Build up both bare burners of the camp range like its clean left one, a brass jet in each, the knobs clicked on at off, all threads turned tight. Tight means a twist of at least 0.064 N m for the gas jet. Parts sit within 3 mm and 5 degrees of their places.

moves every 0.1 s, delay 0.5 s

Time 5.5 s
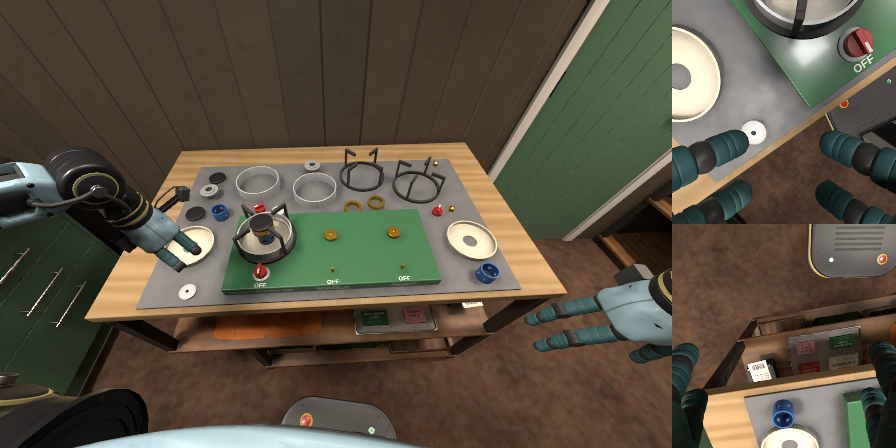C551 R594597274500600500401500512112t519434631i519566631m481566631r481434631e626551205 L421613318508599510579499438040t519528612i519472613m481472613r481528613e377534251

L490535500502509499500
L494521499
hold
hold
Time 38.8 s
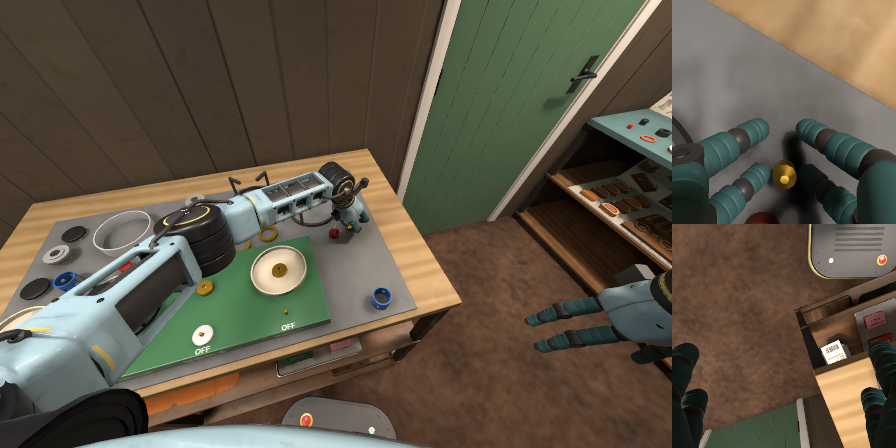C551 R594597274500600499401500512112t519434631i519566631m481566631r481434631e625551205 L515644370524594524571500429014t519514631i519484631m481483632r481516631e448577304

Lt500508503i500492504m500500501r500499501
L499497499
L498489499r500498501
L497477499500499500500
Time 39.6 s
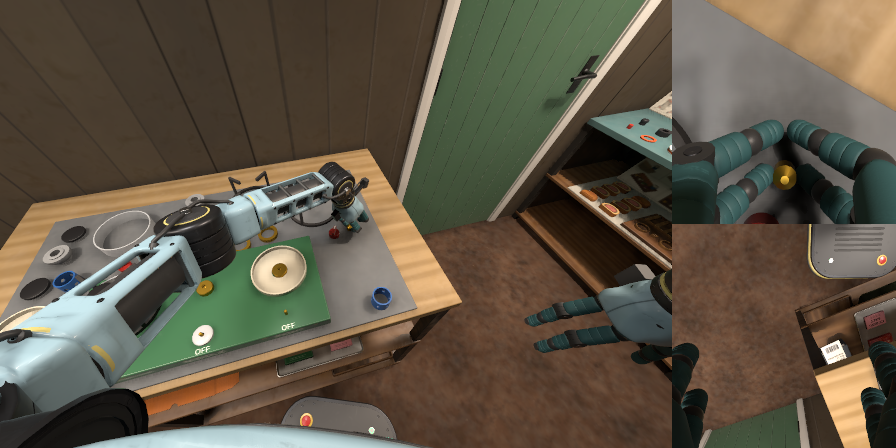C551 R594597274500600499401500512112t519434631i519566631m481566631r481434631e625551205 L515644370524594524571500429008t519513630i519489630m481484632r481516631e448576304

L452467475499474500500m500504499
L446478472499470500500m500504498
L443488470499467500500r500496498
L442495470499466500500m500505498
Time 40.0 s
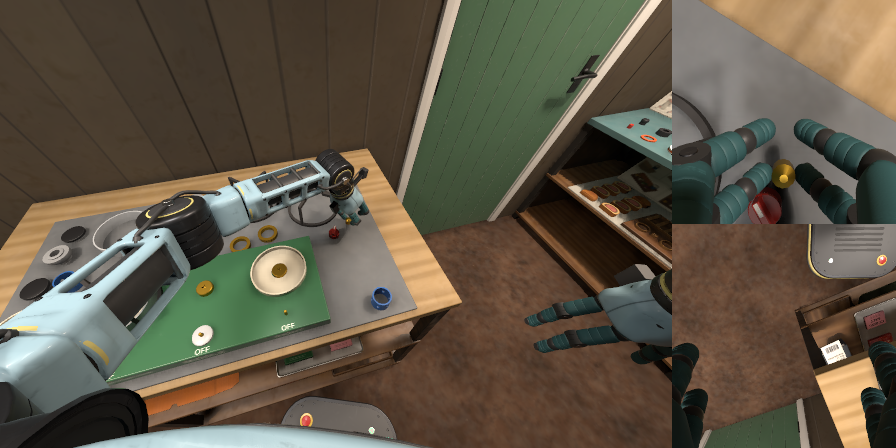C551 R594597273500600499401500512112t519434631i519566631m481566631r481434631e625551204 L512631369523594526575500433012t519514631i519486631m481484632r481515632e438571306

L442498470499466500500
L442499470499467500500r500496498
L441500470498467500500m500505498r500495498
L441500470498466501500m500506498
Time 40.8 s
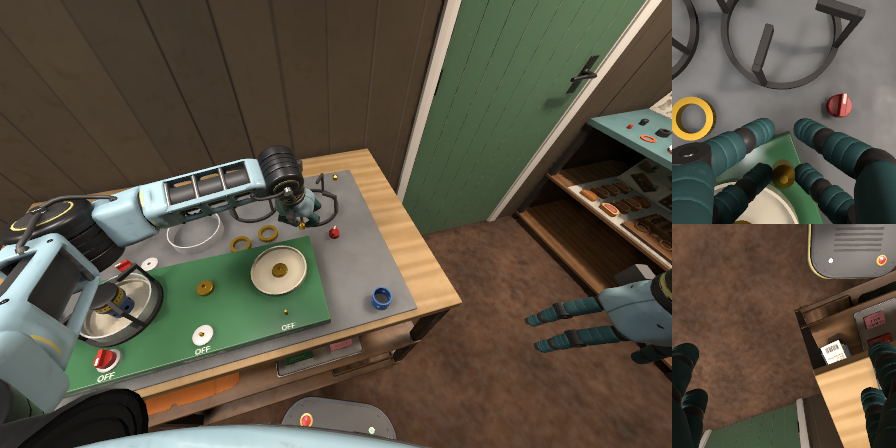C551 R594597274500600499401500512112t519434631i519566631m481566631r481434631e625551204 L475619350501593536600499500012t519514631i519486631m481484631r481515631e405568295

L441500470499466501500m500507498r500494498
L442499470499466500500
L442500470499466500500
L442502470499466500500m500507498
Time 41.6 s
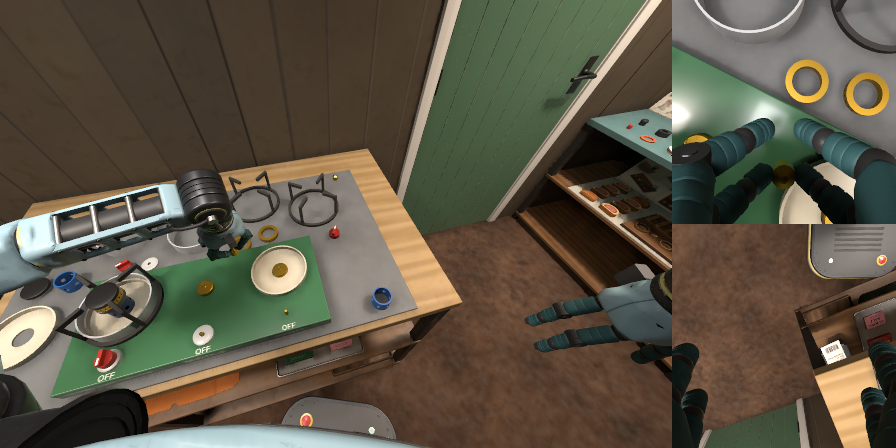C551 R594597274500600499401500512112t519434631i519566631m481566631r481434631e626551205 L434619330476594524568498573012t519514631i519486631m481485631r481515631e383561272

L487516493499493500500m500508497r500493497
L495508496
L499501498500499501500
Lr500492497
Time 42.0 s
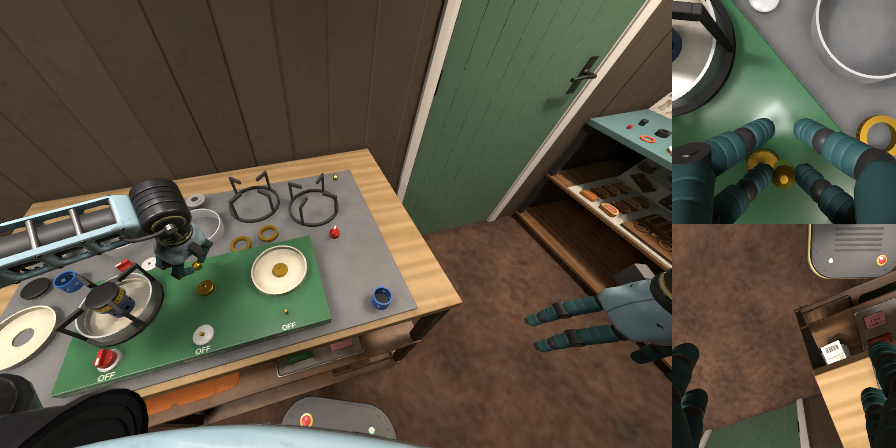C551 R594597274500600499401500512112t519434631i519566631m481566631r481434631e626551205 L414621320469594513535499594012t519514631i519486631m481485631r481515631e377555260

L500499499
hold
L501500500m500508497
L506500498r500491497
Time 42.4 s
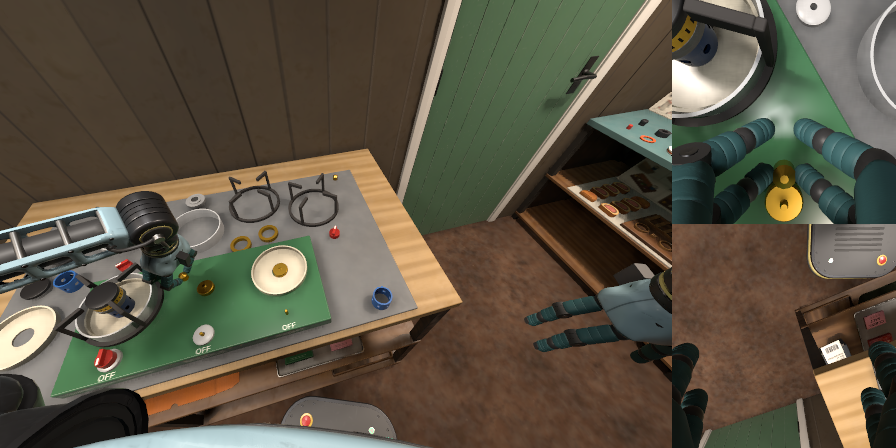C551 R594597274500600499401500512112t519434631i519566631m481566631r481434631e626551205 L409626318468594509526500597012t519514631i519486631m481486631r481515631e377555258

L512501496
L518502494
L522504494
L521505494r500490497
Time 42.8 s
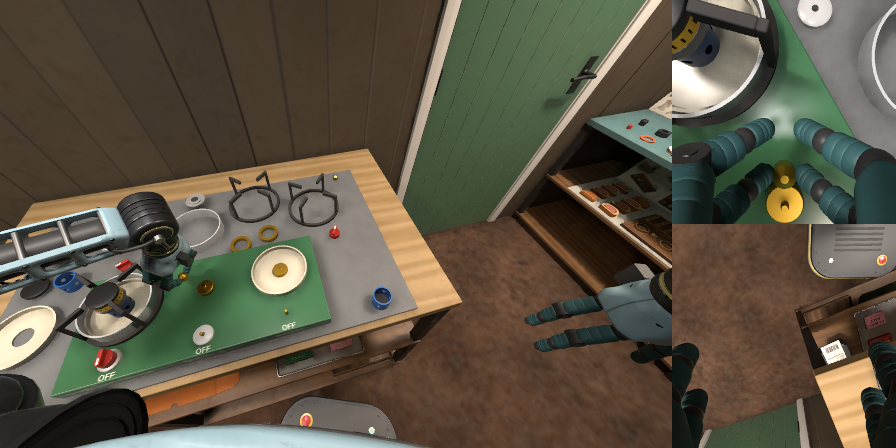C551 R594597274500600499401500512112t519434631i519566631m481566631r481434631e626551205 L409626318467594509526500597012t519514631i519486631m481486631r481515631e377555259

L516506495m500508496
L509508497
L504509498r500490497
L501509499
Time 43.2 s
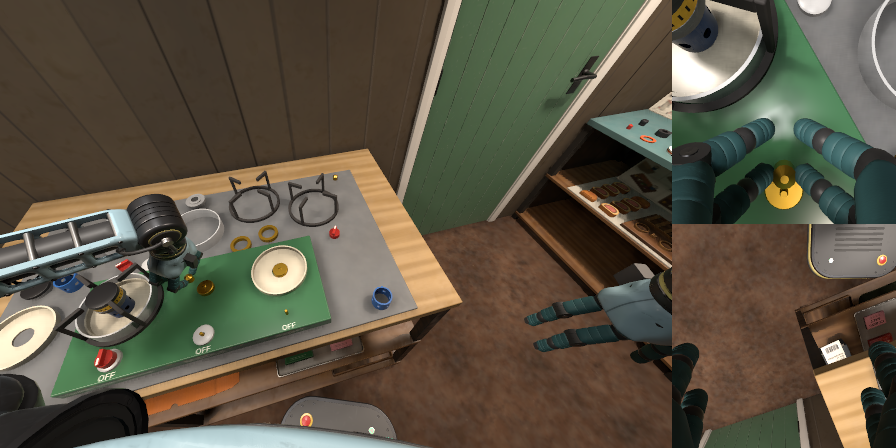C551 R594597274500600499401500512112t519434631i519566631m481566631r481434631e626551205 L415627316467594509526500597012t519514631i519486631m481486631r481515631e378557261

L500507499m500509497
hold
Lm500510497
hold
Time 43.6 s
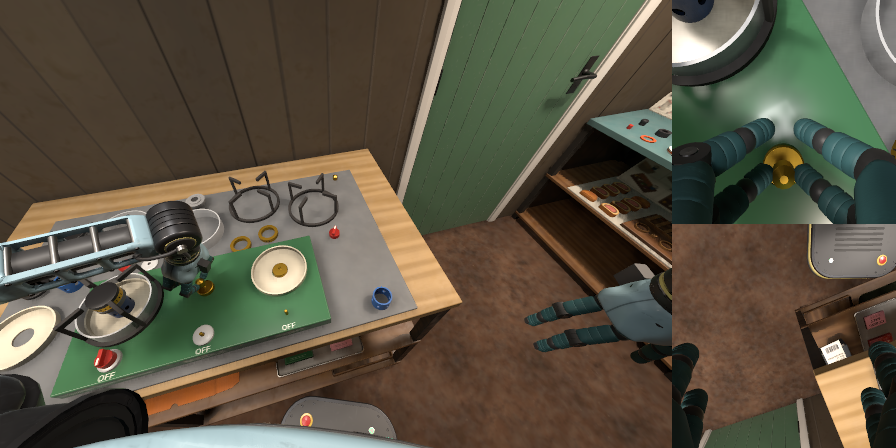C551 R594597274500600499401500512112t519434631i519566631m481566631r481434631e626551205 L419630315467594509526500597012t519514631i519486631m481485631r481514631e379560264

hold
Lt500507500i500493500m500503497r500498497
Lm500501497r500500497
Lr500501498
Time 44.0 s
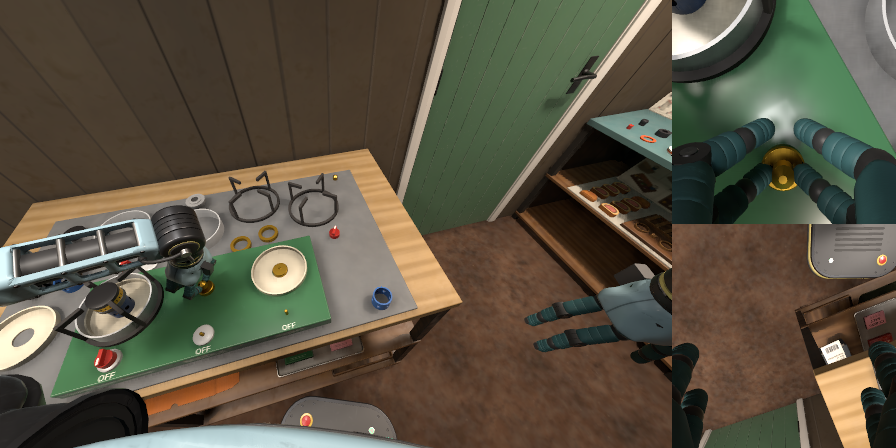C551 R594597274500600499401500512112t519434631i519566631m481566631r481434631e626551205 L419632315467594509526500597012t519514631i519486631m481485631r481514631e379561264

L500500499m500500499r500501499
Lm500499500r500502500
Lm500498500r500502500
L501500498500488498500m500498500r500504501
L503502496500468495500m500497502
L505503495501450492500m500497502
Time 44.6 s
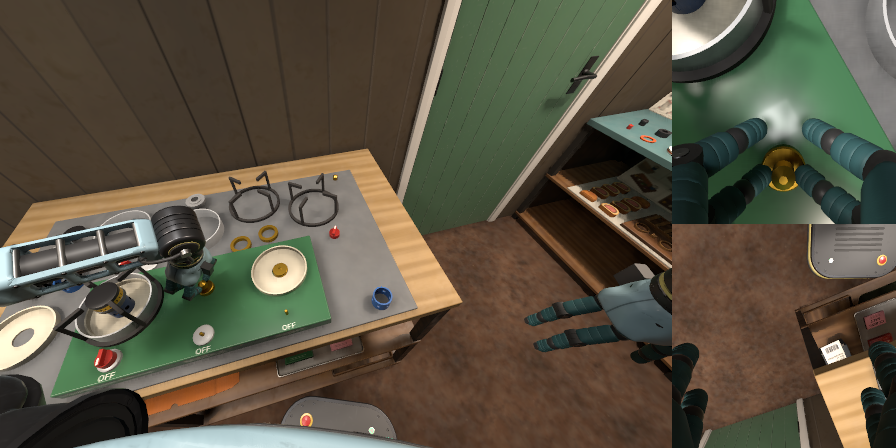C551 R594597274500600499401500512112t519434631i519566631m481566631r481434631e626551205 L419632315467594509526500597025t519521631i519479631m481484629r481516629e379561264

L506503496501441491500r500502501
L507502498503439491500
L507502501504438491500m500499500
L505501503506438492500
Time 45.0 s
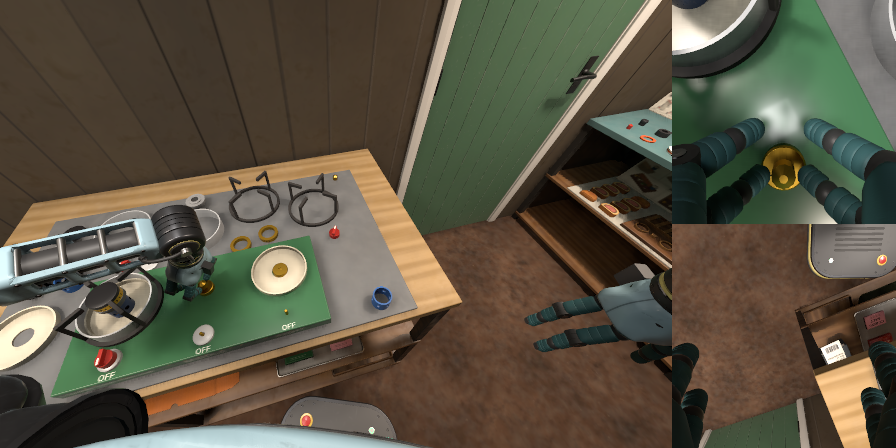C551 R594597274500600499401500512112t519434631i519566631m481566631r481434631e626551205 L419632315468595504511500599026t519521631i519479631m481482630r481519630e380561265

L503501505507438494500
L500500507508438496500
L498500507509438497500
L495499507510439498500t500494500i500505500m500505500r500495500
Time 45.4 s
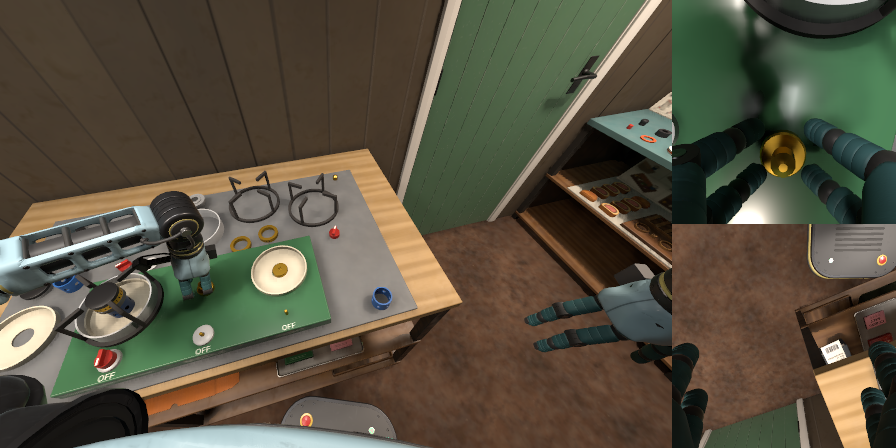C551 R594597274500600499401500512112t519434631i519566631m481566631r481434631e626551205 L422633314483598488441499581026t519521631i519479631m481479631r481521631e380562266

L492499505510439500500
L492498504508450501500i500505500m500505500r500495500
L495499502505470501500t500498499i500502499m500502499r500498499
L501499501502501500500t500495498i500508498m500507498r500493498
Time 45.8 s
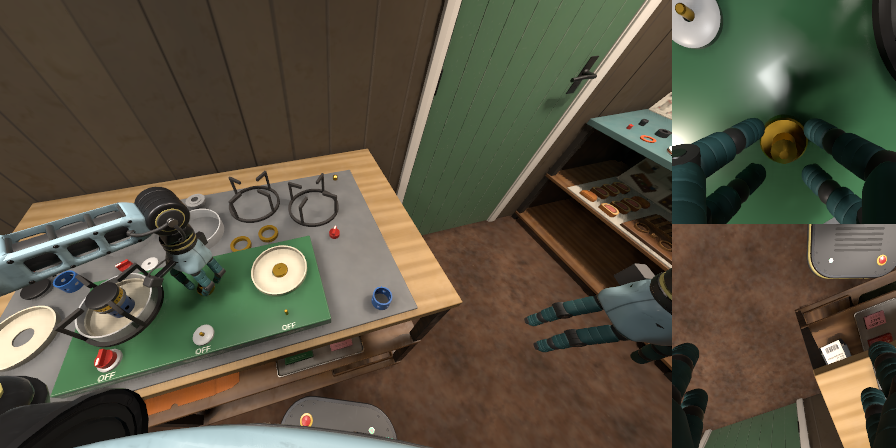C551 R594597274500600499401500512112t519434631i519566631m481566631r481434631e626551205 L423634316498600490401499517026t519521631i519479631m481479631r481521631e379560263

L505500501500533500500t500491496i500513495m500512495r500488495
L509499501500555500500t500489496i500515494m500514494r500486495
L511499500500566500500
L511499497501569500500m500506498r500495498
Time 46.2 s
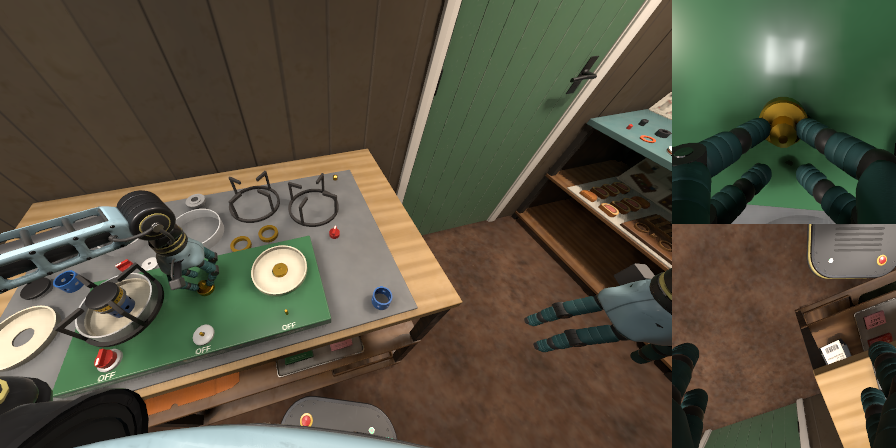C551 R594597274500600499401500512112t519434631i519566631m481566631r481434631e626551205 L421633318500600500410500456016t519516631i519483631m481484631r481516631e377557259

L511499495501569500500t500491497i500512495m500504499r500497499e501499504
L510499493500569500500t500492497m500503499r500498499
L508499491500569501500i500510497m500501500r500499500
L506500489500569501500t500493498i500509497r500499500
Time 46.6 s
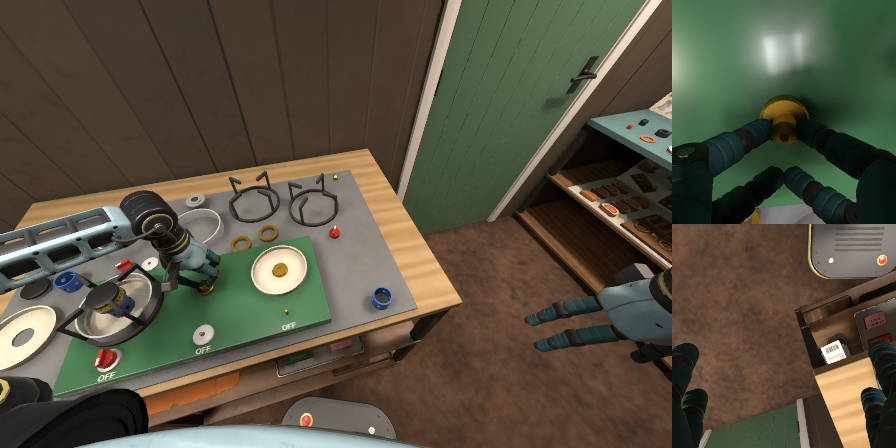C551 R594597274500600499401500512112t519434631i519566631m481566631r481434631e626551205 L423634319500600500400500508013t519515631i519486630m481494627r481506627e378558260

L504499488500569500500t500494498i500508497m500500501r500501500
L502499488500569500500m500499500
L500499488500569500500t499495498i500507497m500499500r500501500
L497500488500569500500t499495499i500506498m500498501r500502501
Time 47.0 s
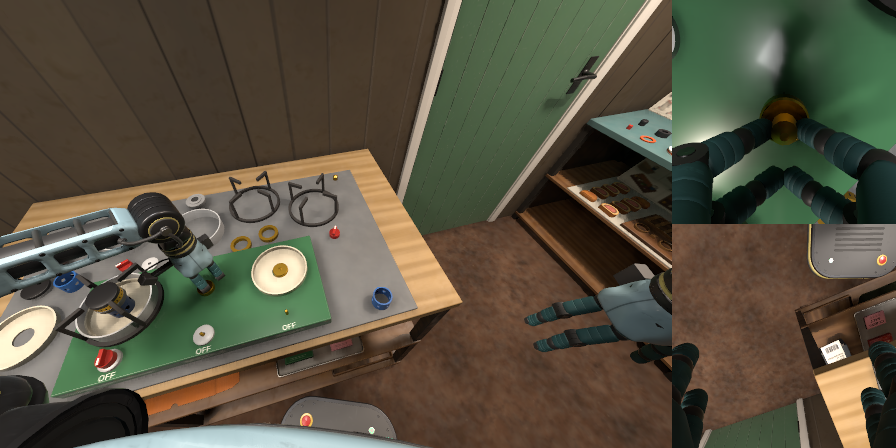C551 R594597274500600499401500512112t519434631i519566631m481566631r481434631e626551205 L427634317500600500441500581013t519515631i519486630m481494628r481507628e378558261

L495500489500569500500
L493499491500569500500t500494498i500507497m500499500r500500501
L492499492500569500500t500495498i500506498
L490500494500568500500t500496498i500505498m500498500r500502500
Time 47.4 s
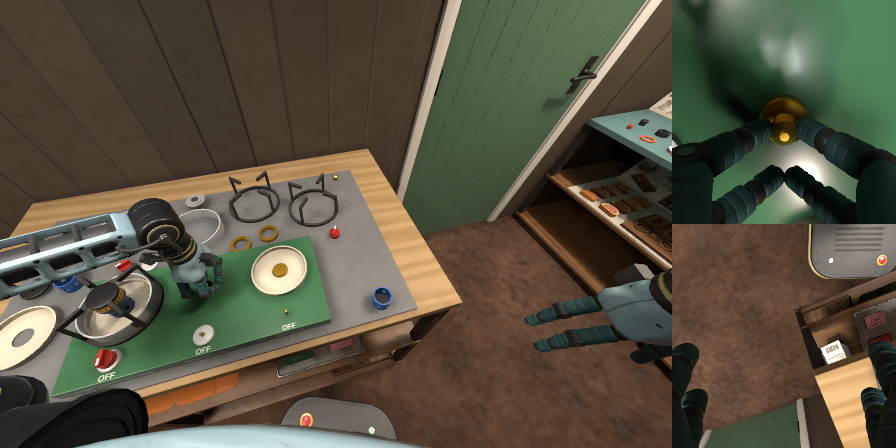C551 R594597274500600499401500512112t519434631i519566631m481566631r481434631e626551205 L427634313500600500522500598013t519515631i519485631m481492628r481508628e377557259

L490500496501568500500t500497499i500504499m500497501r500503501
L489499499501569500500
L489499501500569500500t500495499i500508498m500502500r500499500
L490499504500569501500t500494498i500510496m500504498r500496498
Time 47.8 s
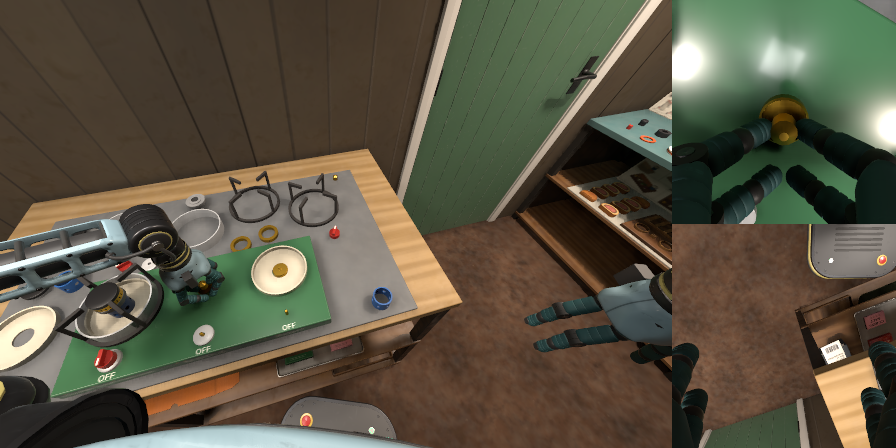C551 R594597274500600499401500512112t519434631i519566631m481566631r481434631e626551205 L425634310500600500588500547013t519514631i519485631m481491629r481509629e376554256

L491500506500569501500
L493500507501569500500t500495499i500508498m500501500r500499500
L495500509500569500500t500496499i500506498m500498501r500502501
L497499510500569500500t500497499
